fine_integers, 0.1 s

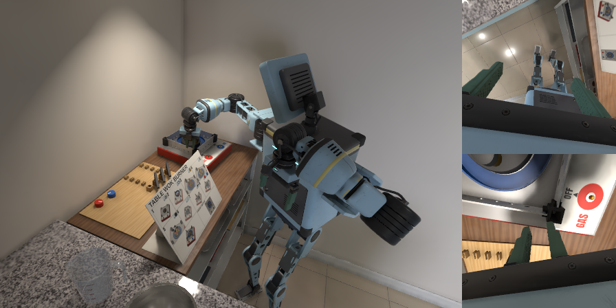R 251 -582 1027, -8 -10 -99, -78 62 0, 25. L 326 166 1286, 0 0 -100, 0 -100 0, 110. Base. Camera 834 578 1825, -51 -67 -54, -83 55 10
25093,-58250,102673,13166,-27251,823,2548,32599,16579,128626,31402,-11,-21,11000,0,0,0

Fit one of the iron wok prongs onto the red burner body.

31059,-55771,102366,14664,-26152,1239,2548,32609,16583,128673,31394,-12,-15,11000,16,8,1
